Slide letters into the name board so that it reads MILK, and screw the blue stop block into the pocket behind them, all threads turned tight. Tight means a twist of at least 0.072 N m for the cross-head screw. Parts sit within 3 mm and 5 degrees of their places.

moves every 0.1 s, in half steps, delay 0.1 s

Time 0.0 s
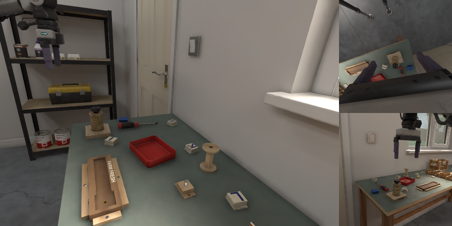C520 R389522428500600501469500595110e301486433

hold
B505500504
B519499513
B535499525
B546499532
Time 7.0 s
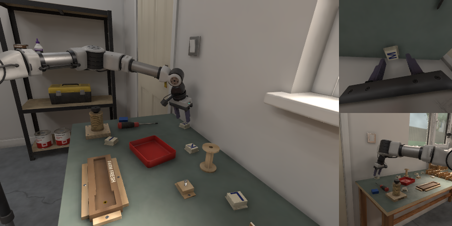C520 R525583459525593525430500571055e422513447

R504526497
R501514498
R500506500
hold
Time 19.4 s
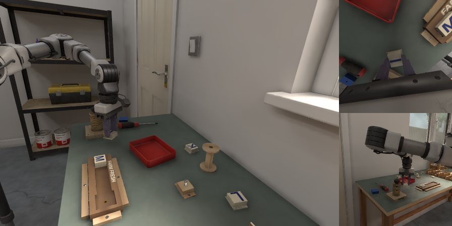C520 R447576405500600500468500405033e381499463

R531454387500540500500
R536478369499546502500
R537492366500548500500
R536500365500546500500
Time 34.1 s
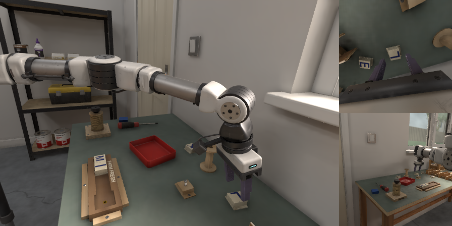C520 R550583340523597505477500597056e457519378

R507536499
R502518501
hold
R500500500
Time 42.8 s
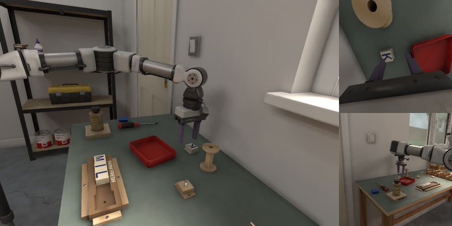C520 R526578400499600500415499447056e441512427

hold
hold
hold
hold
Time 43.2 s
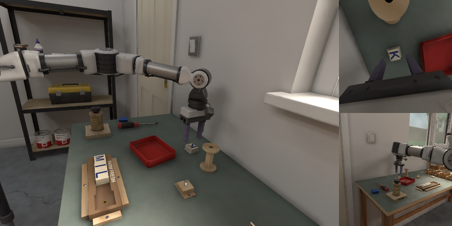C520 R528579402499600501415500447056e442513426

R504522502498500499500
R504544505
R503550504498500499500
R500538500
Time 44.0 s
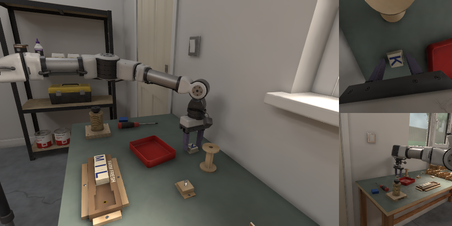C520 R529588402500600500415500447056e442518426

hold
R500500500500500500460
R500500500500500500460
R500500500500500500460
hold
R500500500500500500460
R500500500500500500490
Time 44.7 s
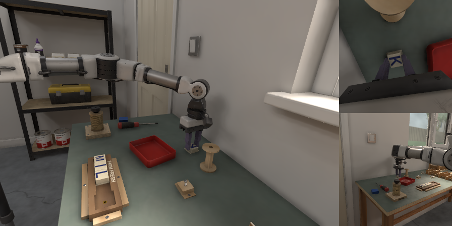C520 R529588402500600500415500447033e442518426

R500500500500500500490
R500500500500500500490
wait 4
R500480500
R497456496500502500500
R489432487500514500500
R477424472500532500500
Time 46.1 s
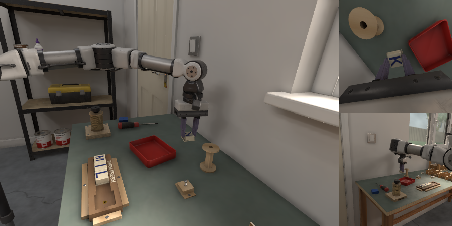C520 R520570392500600500400500492033e437507431

R438494433499600502500
R441498432497600501500
R441500432497598501500
R440500434499598502500
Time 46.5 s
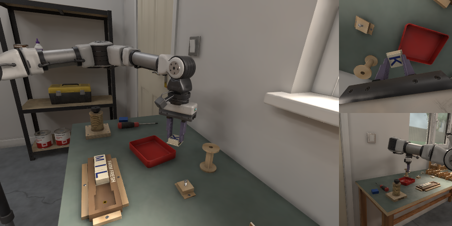C520 R507569378500600500420500559033e435507434

R438500433499600502500
R439500431497600501500
R439502431497600501500
R441502432500598500500
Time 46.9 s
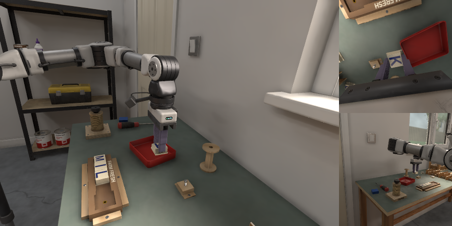C520 R494569364500600500478500598033e436507433

R441504432500598500500
R441504432499600502500e517516482
R440508434499600502500
R441512432499598502500
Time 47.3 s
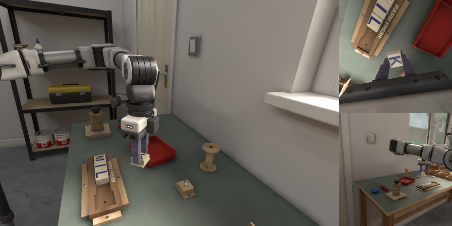C520 R481570350500600500547500588033e439510429

R438522429500590500500
R437532428500578500500
R450540444499550502500
R470540468499522502500
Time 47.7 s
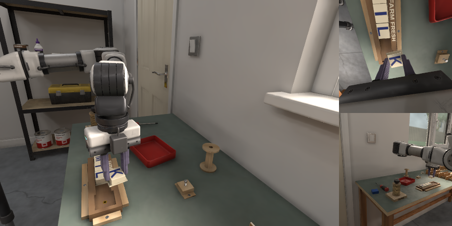C520 R468575336500600501589500546033e444513422

R487528486
R496512495498502499500
hold
hold
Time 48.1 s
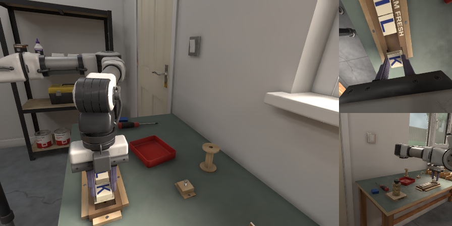C520 R466580333500600500591500541033e445515421

hold
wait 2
R503512499
R504526497
R501530498
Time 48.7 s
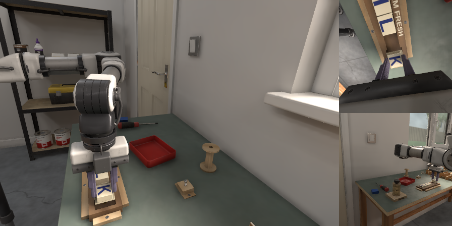C520 R466583333500600500591500541033e445516420

R499524502
R493512512
R488504527
R483502541
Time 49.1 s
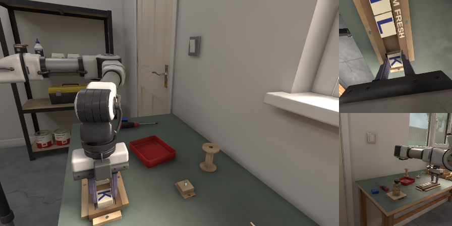C520 R465586335500600500591500541033e444518423

R480502546
R482500538
R489500526
R495500513
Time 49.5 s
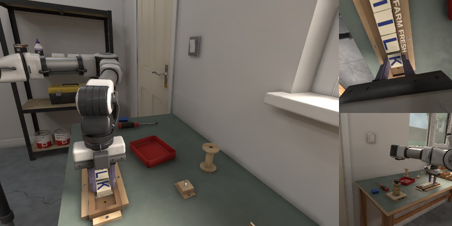C520 R462586343500600500591500541033e439517430

hold
hold
hold
R500500500500500500531
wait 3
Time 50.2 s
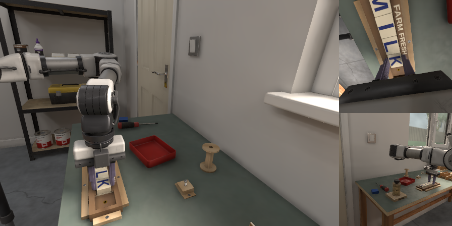C520 R461586344500600500591500541035e439517431

hold
hold
hold
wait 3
R499480502
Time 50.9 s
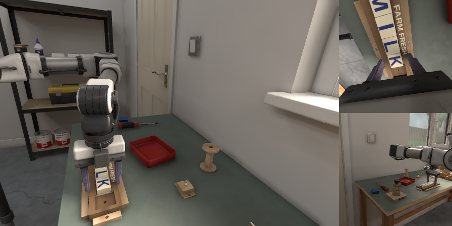C520 R461586344500600500591500541064e439517431

R498462508
R495454538500496500500
R492460570500488500500e448484559
R487472602500476500500
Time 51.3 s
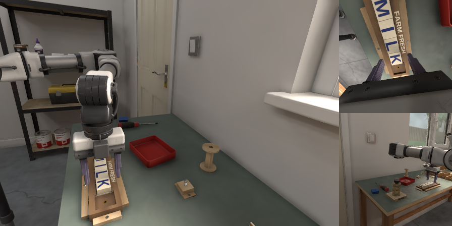C520 R461579349500600500590500543064e433513437

R483484620502464501500
R483494629502456501500
R482498631500452500500
R481500630500450500500
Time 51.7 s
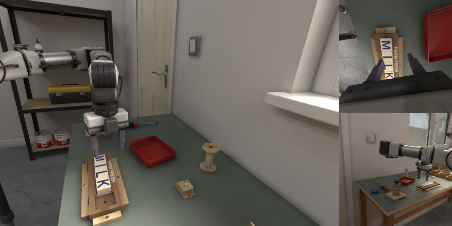C520 R458576373500600500576500565064e411511454

R481500630500450500500
R481502628502450501500
R483502629502450501500
R483500629502452501500e394506525
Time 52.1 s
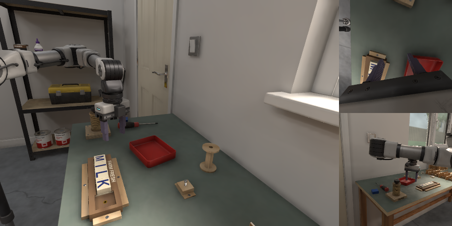C520 R454576400500600500548500587064e387510464

R481500630500452500500e398506516
R481500628500452500500e409500508
R481502628502450501500e421496503
R481502628502450501500e429502501
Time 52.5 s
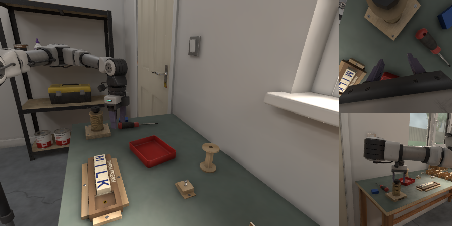C520 R450576427500600500516500599064e368511466

R481504628502454501500
R482506627500462500500
R483508618500470500500
R487512593500482500500
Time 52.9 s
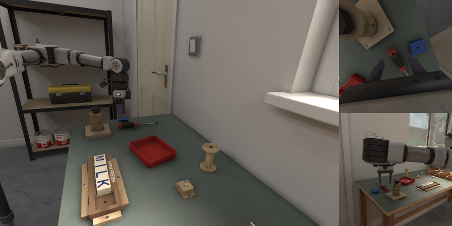C520 R447577453500600499485501599064e357512466

R491512563
R497508530
hold
R500500500
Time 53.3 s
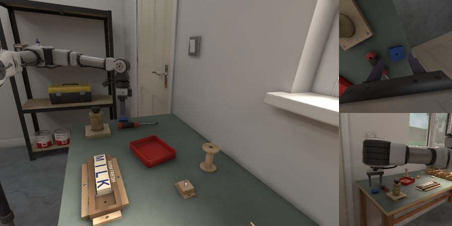C520 R445579465500600499480501598064e356513466

hold
hold
R501524503
R500546504502502501500
R501552503
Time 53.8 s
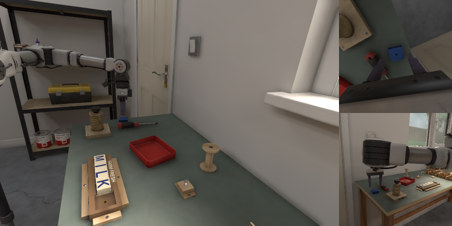C520 R445581465500600500480500598064e356515466

R502540501
R500522500
hold
hold
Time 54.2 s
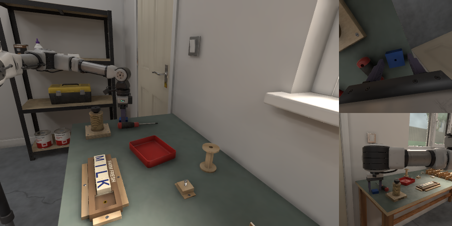C520 R446588466499600500481500598064e356518466

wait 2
R500500500500500500460
R500500500500500500460
R500500500500500500460
R500500500500500500460
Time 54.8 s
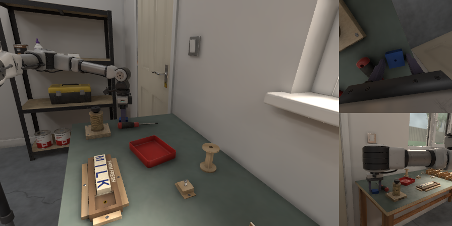C520 R445588466499600500481500598044e356518466

R500500500500500500460
R500500500500500500490
R500500500500500500490
R500500500500500500490
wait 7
R500478500
R500454496500498500500
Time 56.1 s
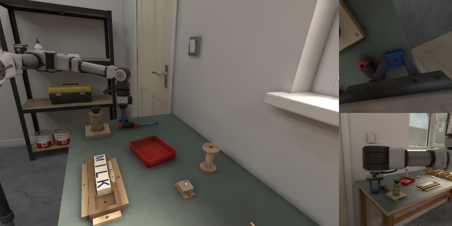C520 R445587466499600500481500598043e356517466

R503428477501494498500
R508418450500486500500
R516430415500470500500
R521454384500456500500
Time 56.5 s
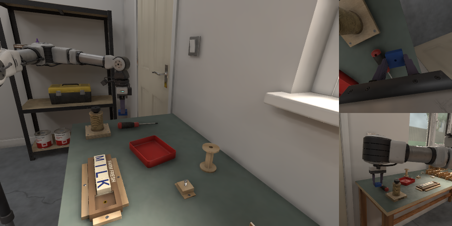C520 R447572456500600501470499595043e358509466

R521478366500446500500
R522492360500442500500
R524498361500440500500e578492498
R524500361500440500500e586492496
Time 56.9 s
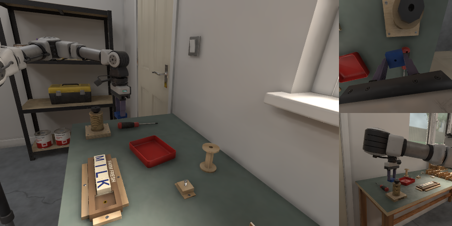C520 R451569427500600501435499576043e370504465

R524500361498440499500e598486486
R522500360498440499500
R522500360500440500500
R524500361500438500500
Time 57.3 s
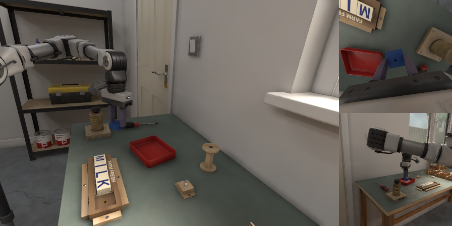C520 R456570399499600501410499543043e392500461

R524500361500438500500
R523502363498438499500
R522504360499440497500
R524506361501440498500
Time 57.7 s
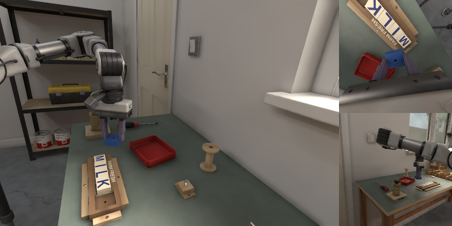C520 R461570366500600500400500496043e417497448

R522510360500442500500
R522518365498446499500
R519528379499458497500
R516536398501474498500
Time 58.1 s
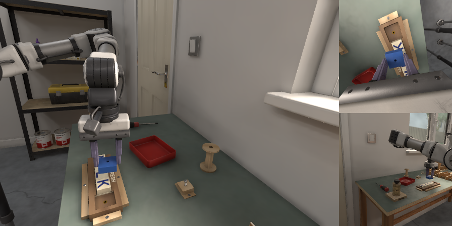C520 R465574342500600500406500465043e438496427

R511538433500486500500
R506534467
R503520490
R501508498
